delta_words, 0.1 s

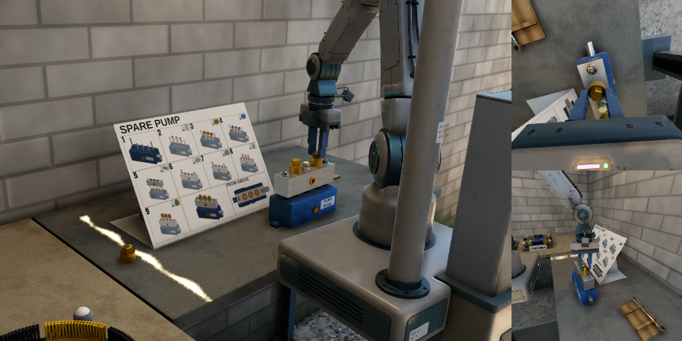R 178 416 1359, 0 100 0, 57 0 -82, 28. Base. Camera 587, 1 33 94, 100 -4 0

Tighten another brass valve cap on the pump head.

R right 0 ccw 32 B500500500
